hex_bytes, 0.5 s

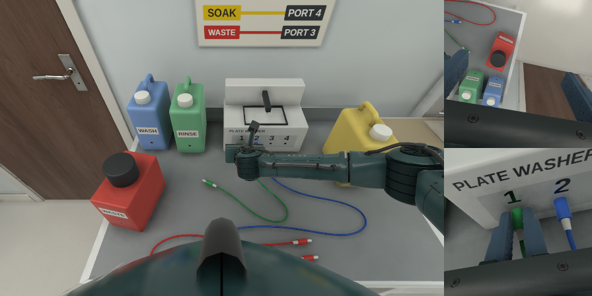R 65 528 486, 0 58 82, 100 0 0, 13. L -286 -36 98, 0 100 0, -100 0 0, 110. Base. Head 0 48. Camera 580, 0 74 67, 100 0 0

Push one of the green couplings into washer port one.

7C07FB7AB800800800FFF800800800800800800000804801801800800
